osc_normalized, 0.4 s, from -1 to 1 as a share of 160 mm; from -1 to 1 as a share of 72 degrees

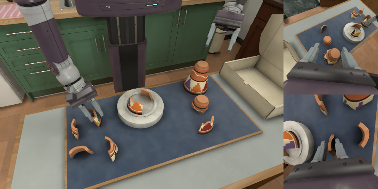R 417 -198 49, 33 33 -88, 27 -93 -25, 30. L 321 298 234, 56 -45 -70, -62 -79 1, 70. Camera 824 -108 561, -68 15 -72, 20 98 1

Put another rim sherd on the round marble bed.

[-0.001, 0.001, 0.029, 0.001, 0.003, 0.000, 1.00, 0.000, 0.000, 0.000, 0.000, 0.000, 0.000, -0.49]
